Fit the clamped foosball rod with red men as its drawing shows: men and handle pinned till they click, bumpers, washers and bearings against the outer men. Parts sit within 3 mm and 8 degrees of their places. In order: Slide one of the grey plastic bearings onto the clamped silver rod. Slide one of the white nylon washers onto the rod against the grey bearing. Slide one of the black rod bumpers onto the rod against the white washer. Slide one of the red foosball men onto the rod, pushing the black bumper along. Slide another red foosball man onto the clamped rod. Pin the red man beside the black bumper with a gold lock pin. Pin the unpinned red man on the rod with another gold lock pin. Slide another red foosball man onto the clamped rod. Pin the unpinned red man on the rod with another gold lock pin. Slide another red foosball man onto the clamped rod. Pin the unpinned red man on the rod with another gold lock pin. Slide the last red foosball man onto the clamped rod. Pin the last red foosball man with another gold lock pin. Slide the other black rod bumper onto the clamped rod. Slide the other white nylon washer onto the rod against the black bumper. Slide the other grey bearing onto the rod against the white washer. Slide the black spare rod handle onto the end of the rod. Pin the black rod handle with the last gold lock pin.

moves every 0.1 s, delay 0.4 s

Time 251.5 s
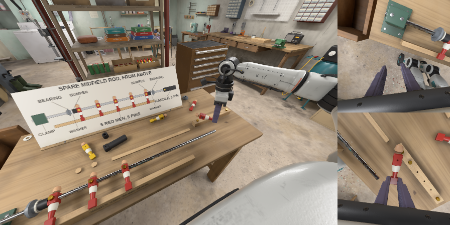C543 R560606352505600491539506592021e611538303 L387598224510599491561501579042e382542155 E475542

R508508479498518496500
R501515487499510498500
R497519493500504499500
R497516497
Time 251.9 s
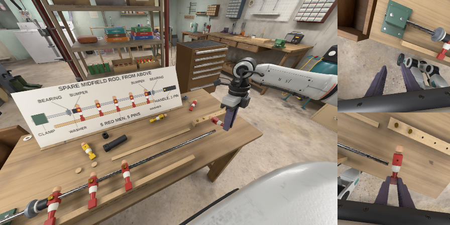C543 R569603335507599485579504561021e620538293 L387598224510599491561501579042e382542155 E475542

R497511499
hold
hold
hold
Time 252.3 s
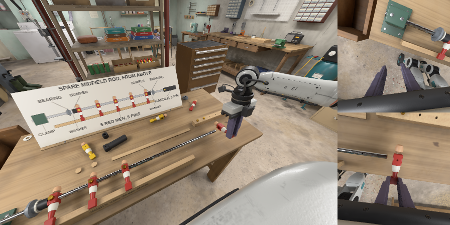C543 R571608327509598482591500541021e622538290 L387598224510599491561501579042e382542155 E475542

R498499500
R497499499
R497499499
R497499499500499499500
